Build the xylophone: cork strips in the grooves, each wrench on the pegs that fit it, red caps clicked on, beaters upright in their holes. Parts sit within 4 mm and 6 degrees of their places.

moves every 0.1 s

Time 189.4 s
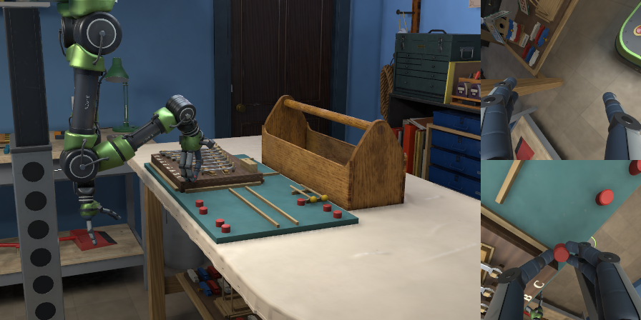C513 R464618705498600495458495409015t500482645i512515646m488514646e388596657 L360711828549584522448549430126t500575645i512426647m488426647e362598768

R508482567500494501500
R509485572500493501500
R509486573500493500500
R508488574501493500500
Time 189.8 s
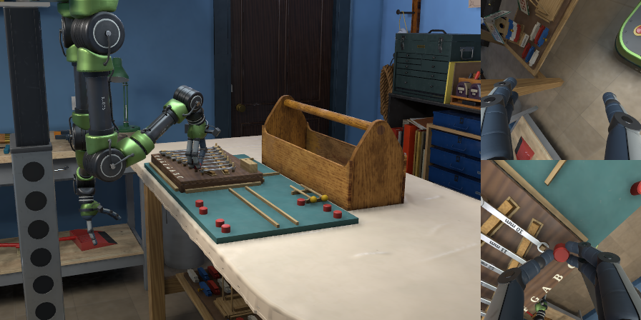C513 R467613724498600495463494407015t500482645i512515646m488514646e404598665 L360711828549584522448549430126t500575645i512426647m488426647e362598768

R508489574501493500500
R508491574501493500500
R508492573501493500500
R508493573501493500500
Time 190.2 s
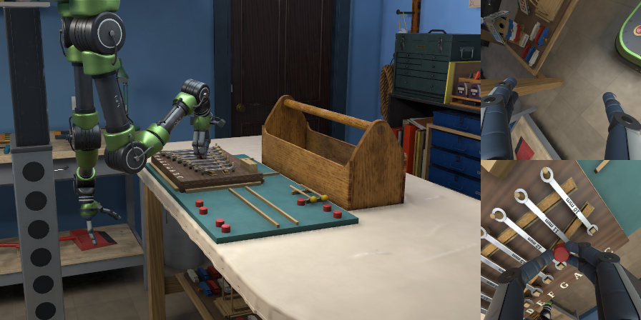C513 R470610751498600494471494404015t500482645i512515646m488514646e417595680 L360711828549584522448549430126t500575645i512426647m488426647e362598768

R508493573501493500500
R508494573501493500500
R508495573501493500500
R508496573501493500500
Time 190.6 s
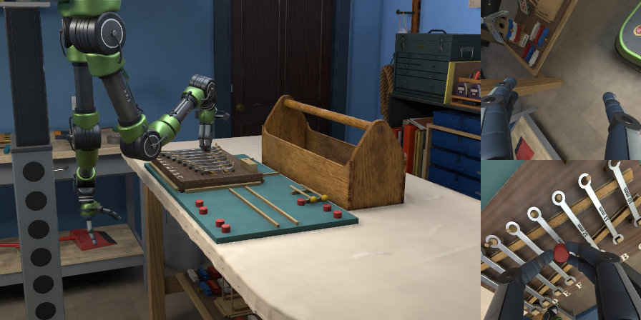C513 R473608774498600494479494402015t500482645i512515646m488514646e425589697 L360711828549584522448549430126t500575645i512426647m488426647e362598768

R508497573501493499500
R508497573501493499500
R509498572501493499500
R509500571501493500500
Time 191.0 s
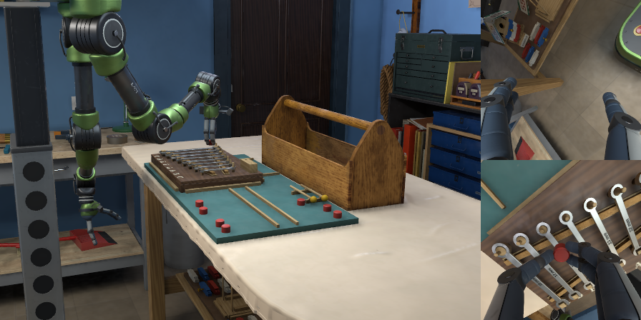C513 R476607798499600494486494401015t500482645i512515646m488514646e432578713 L360711828549584522448549430126t500575645i512426647m488426647e362598768

R509502569501493500500
R508503560501494500500
R506504550
R504504535502497499500
